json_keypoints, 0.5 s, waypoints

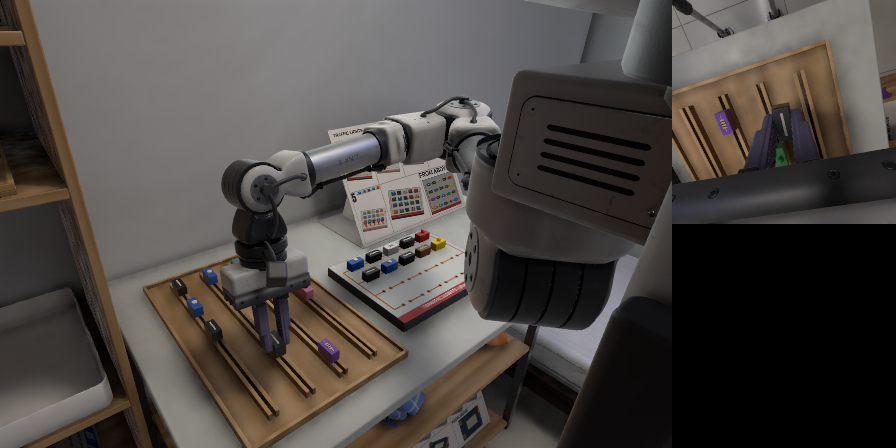R 510 124 103, -19 3 -98, 7 100 1, 17. Base. Camera 96 345 522, 70 -56 -45, -61 -79 2
{"arm": {"points": [532.9, 121.0, 221.1, 508.6, 105.7, 103.2, 511.0, 142.4, 103.7]}, "base": [0.0, 0.0, 0.000]}

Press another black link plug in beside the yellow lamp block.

{"arm": {"points": [554.2, -94.0, 241.1, 529.6, -86.0, 123.5, 542.1, -70.5, 123.7]}, "base": [-0.2, -0.2, 0.000]}
